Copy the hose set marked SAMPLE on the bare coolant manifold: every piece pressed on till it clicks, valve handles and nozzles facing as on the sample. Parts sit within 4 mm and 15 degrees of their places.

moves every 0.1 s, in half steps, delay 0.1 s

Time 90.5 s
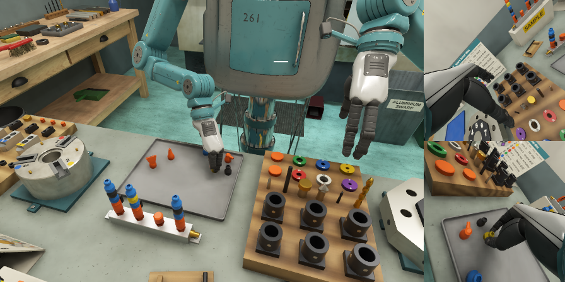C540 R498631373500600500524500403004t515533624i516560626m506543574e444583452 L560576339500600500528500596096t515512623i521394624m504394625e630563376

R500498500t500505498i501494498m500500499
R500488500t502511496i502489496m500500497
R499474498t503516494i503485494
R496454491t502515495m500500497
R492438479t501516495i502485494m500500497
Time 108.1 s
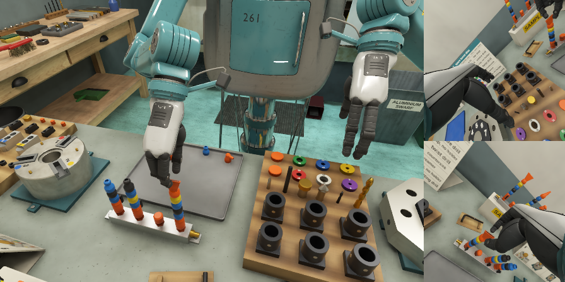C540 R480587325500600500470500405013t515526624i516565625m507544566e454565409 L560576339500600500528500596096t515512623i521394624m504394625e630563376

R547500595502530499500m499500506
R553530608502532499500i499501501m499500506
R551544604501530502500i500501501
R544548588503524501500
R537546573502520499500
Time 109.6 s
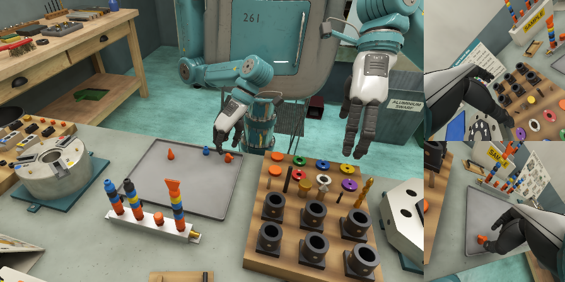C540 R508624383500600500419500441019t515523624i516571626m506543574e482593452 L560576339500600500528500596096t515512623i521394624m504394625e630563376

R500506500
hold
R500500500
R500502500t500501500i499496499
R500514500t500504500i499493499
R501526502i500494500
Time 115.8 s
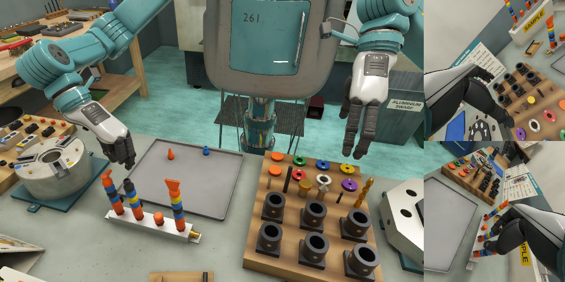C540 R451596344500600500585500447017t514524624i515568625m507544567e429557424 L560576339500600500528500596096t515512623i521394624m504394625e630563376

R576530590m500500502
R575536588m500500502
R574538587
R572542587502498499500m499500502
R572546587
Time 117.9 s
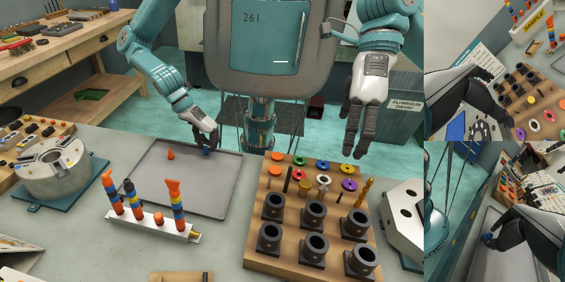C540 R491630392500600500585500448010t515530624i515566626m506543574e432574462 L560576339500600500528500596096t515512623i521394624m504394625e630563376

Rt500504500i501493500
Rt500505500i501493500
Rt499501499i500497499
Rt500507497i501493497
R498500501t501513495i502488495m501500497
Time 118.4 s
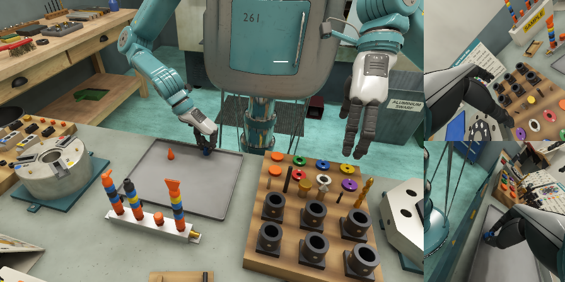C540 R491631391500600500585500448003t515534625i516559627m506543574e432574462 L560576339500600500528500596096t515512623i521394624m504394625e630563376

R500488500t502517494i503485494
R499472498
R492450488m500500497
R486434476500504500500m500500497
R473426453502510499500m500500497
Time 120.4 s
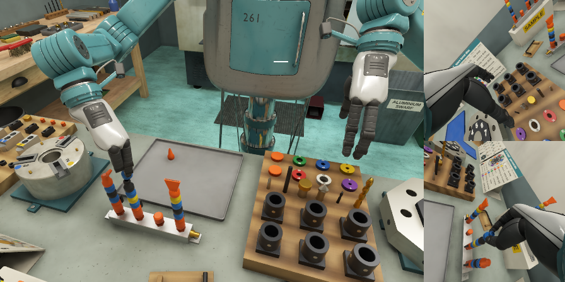C540 R455591331500600501559500419001t516535624i517558625m507544563e433557418 L560576339500600500528500596096t515512623i521394624m504394625e630563376

hold
hold
R498514501
R498528501
R499532503
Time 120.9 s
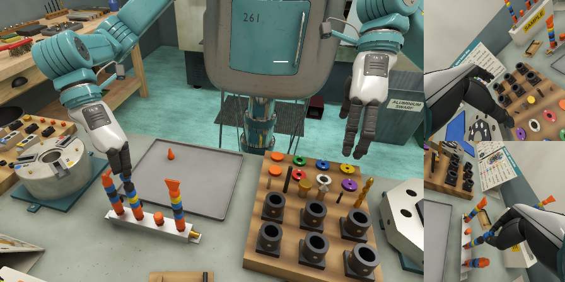C540 R454592330500600500558500418001t516535624i517558625m507544563e434557418 L560576339500600500528500596096t515512623i521394624m504394625e630563376

R499528503t503515495m500501500
R498532505
R497542508
R497542508t500509497i501490497
Rt500505499i500494499m500499502
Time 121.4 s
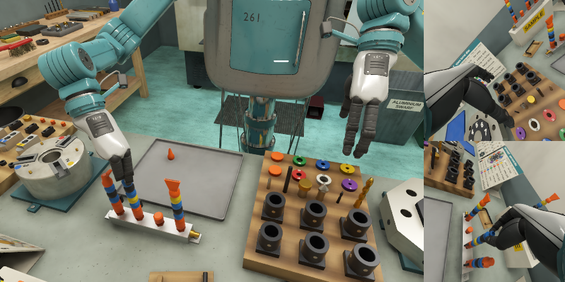C540 R454596330500600498558498418002t516535624i517559625m507545563e434559419 L561576340500600500528500596096t515512623i521394624m504394625e630563376

Rm500499504
hold
R496536506t501504499i501494498
R497524504t500502500i500498500m500500499
R498510501t500499500i500501500m500500498
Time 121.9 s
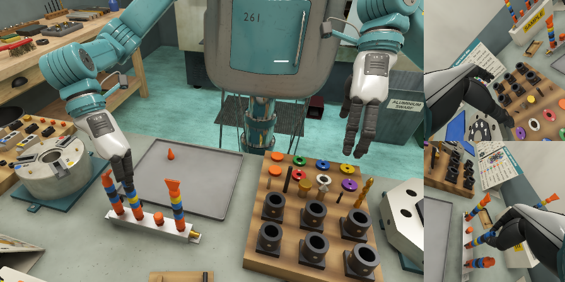C540 R454596330500600498558498418002t514534624i516559626m507544566e434559419 L561576340500600500528500596096t515512623i521394624m504394625e630563376

R499502498i500502500
R500496500t500498500i500503500m500500498
R501484502t500498500i500503500
R501474506t500494500i499507500m500500501
R506472531500504500500t501491500i500509500m500498504
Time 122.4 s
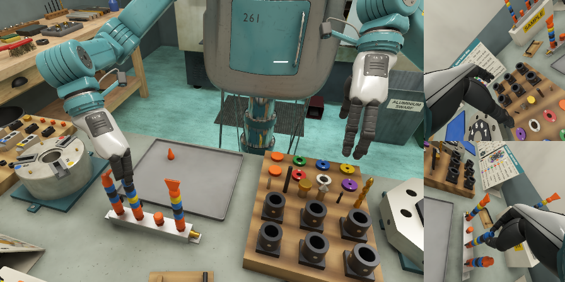C540 R454594330500600500558500418006t514532624i516562626m507544564e434558418 L560576339500600500528500596096t515512623i521394624m504394625e630563376

R510480559500508500500m499499507
R513504589499510498500i500504500
R517526607499512498500m499501506
R520544612502512499500m500500502
R521552610502512499500m500500502
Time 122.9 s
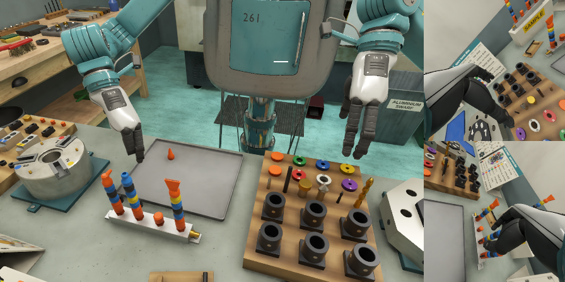C540 R457593348500600499552500414018t515524624i516571626m506543571e426562435 L560576339500600500528500596096t515512623i521394624m504394625e630563376

R521558605502512499500m500500502
R519562602500510500500
R517570596500510500500
R516576590502512499500
R513574569502510499500
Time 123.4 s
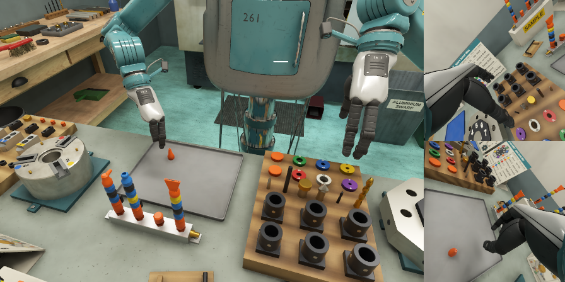C540 R462609376500600499542500409019t515523624i515571626m506543574e422564463 L560576339500600500528500596096t515512623i521394624m504394625e630563376

R509566547500508500500
R505550524
R502534510
R499518503
hold
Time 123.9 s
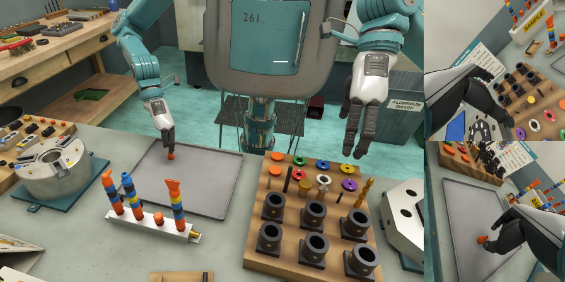C540 R464624387500600499536500407019t515523624i515571626m506543574e425565474 L560576339500600500528500596096t515512623i521394624m504394625e630563376

hold
hold
R501520497t500503501i500495500
R501538497
R500534500t500504501i500494500
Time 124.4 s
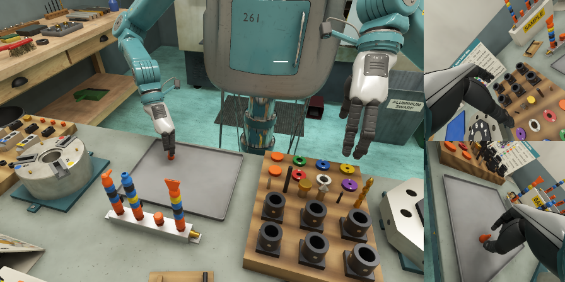C540 R464627387500600500536500407017t515524624i516569626m506543574e426566474 L560576339500600500528500596096t515512623i521394624m504394625e630563376

R500520500t500505500i500494500
R500510500t500506500i500494500
Rt500506500i500494500
Rt500506500i500494500
Rt500501499i500498499
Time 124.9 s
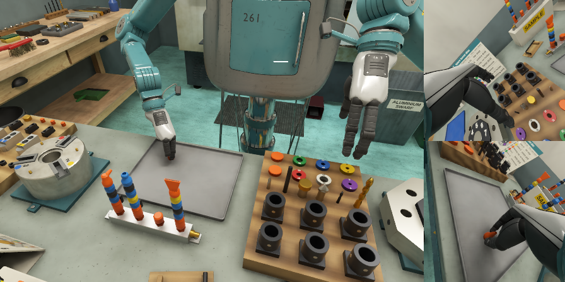C540 R464631387500600500536500407006t515531625i516561626m506543574e428568474 L560576339500600500528500596096t515512623i521394624m504394625e630563376

Rt500506498i501493498m500500499
Rt501511496i502489496m500500497
Rt501515495i502487495
R500498500t501514496m500500497
R500486500i502487496m500500497
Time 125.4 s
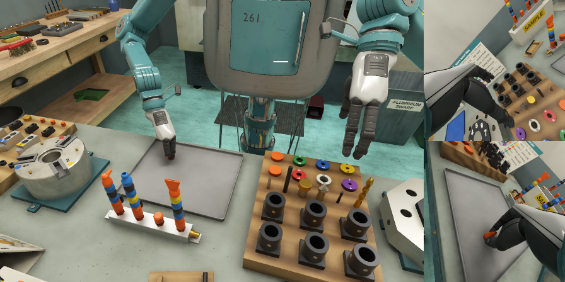C540 R464631387500600500536500407004t515532624i516559625m506543572e428568474 L560576339500600500528500596096t515512623i521394624m504394625e630563376

R499470498m500500497
R498448490m500500497
R496428478
R491416453m500500497e487494458
R488410428
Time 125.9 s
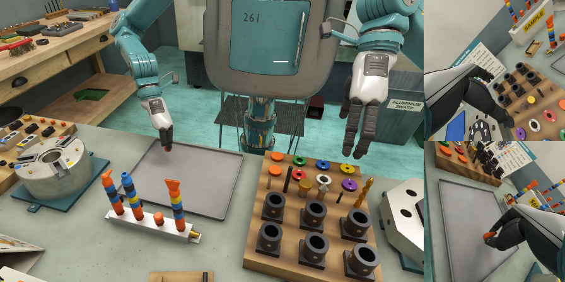C540 R464618384500600500536500407004t515532624i516559626m506544568e425565472 L560576339500600500528500596096t515512623i521394624m504394625e630563376

R487416411
R482424402m500500497
R482432396
R479438390
R480444388m500501498
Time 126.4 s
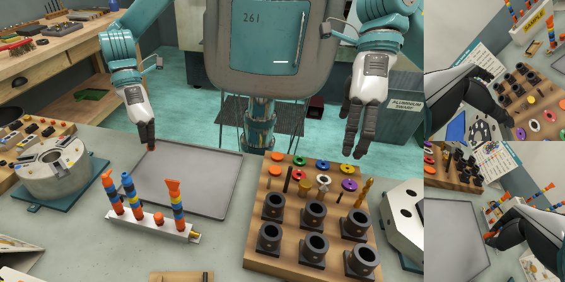C540 R460599361500600500536500407004t515532624i516559626m506544564e425566449 L560576339500600500528500596096t515512623i521394624m504394625e630563376

R480448388
R484460401
R487470422
R490486447
R494496468
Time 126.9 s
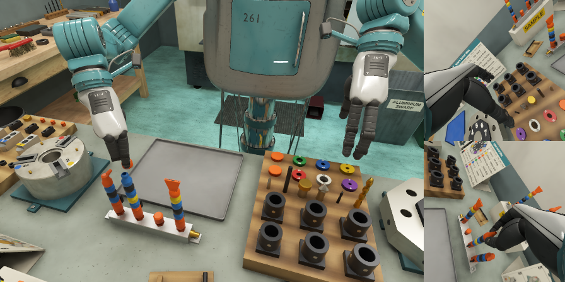C540 R455587333500600500537500407005t515532624i516559626m506545562e431560423 L560576339500600500528500596096t515512623i521394624m504394625e630563376

R497500484
hold
hold
hold
R498514501
R498528501
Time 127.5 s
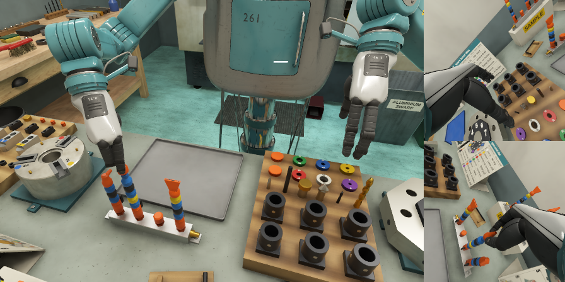C540 R454587330500600500537500407005t515532624i516559626m506545562e433558419 L560576339500600500528500596096t515512623i521394624m504394625e630564376

R499532503
R500528504
R498532505
R497542508
R497542508
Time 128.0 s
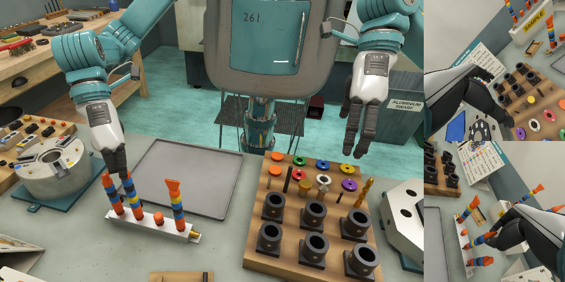C540 R454591330500600498536498407005t515532624i516559626m506545562e434560421 L561576339500600500528500596096t515512623i521394624m504394625e630563376

hold
hold
R497524504t501507498i501493498
R498510501t500499500i500499500
R499504498i500501500
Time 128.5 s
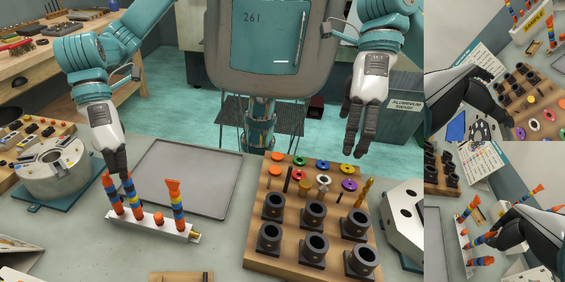C540 R454591330500600498536498407005t515532624i516560626m506545562e434561421 L561576339500600500528500596096t515512623i521394624m504394625e630564376

R499496498t500498500i500502500
R500484500t500498500i500502500
R499470503t500498500i500503500
R493454519t500492500i499509500m500499504
R486446540t500492500i499510499
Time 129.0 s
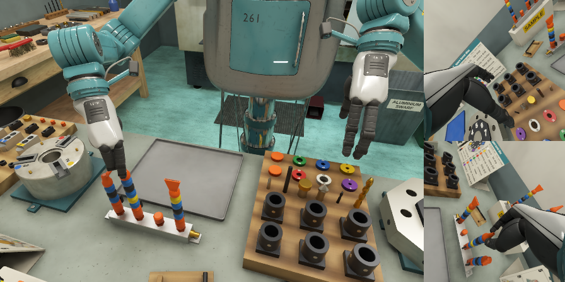C540 R454589330500600500536500407009t515530624i516562626m506545562e433559420 L560576339500600500528500596096t515512623i521394624m504394625e630564376

R473454575m500499508
R464474601i500504500m500500505
R459492615502500499500m500500506
R461506614m500500502
R467512598i500499500m500500502
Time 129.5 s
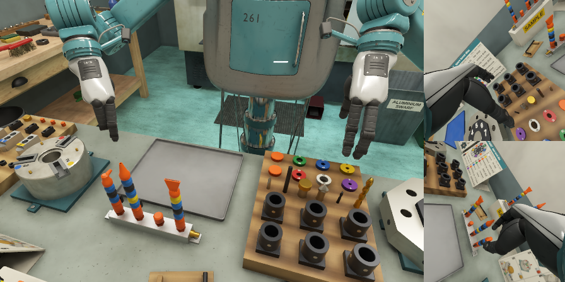C540 R447579351500600499536499407022t514522624i515573625m506544570e422557438 L560576339500600500528500596096t515512623i521394624m504394625e630563376

R473516579m500500502
R481518553
R490516529m500500502
R497508512
hold
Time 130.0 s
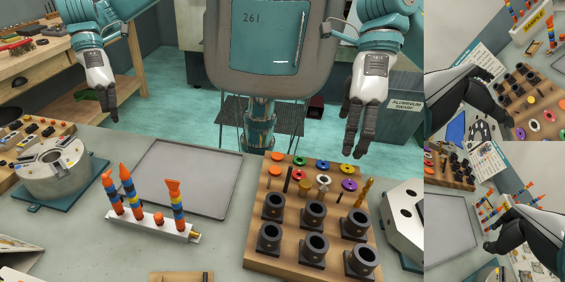C540 R440582369500600500536500407022t514521624i515573626m506543573e415553458 L560576339500600500528500596096t515512623i521394624m504394625e630563376

R500500500
hold
hold
hold
hold
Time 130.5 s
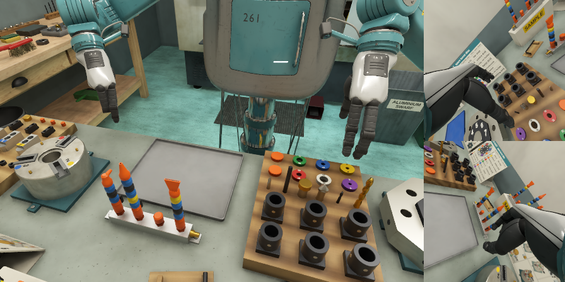C540 R440583370500600500536500407022t514521624i515573626m506543574e415553459 L560576339500600500528500596096t515512623i521394624m504394625e630563376

hold
hold
hold
hold
hold
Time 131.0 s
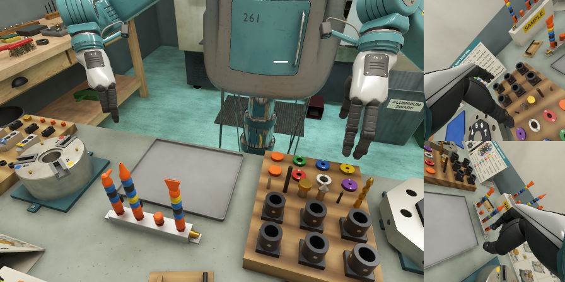C540 R440583370500600500536500407022t514521624i515573626m506543574e415553459 L560576339500600500528500596096t515512623i521394624m504394625e630563376

done
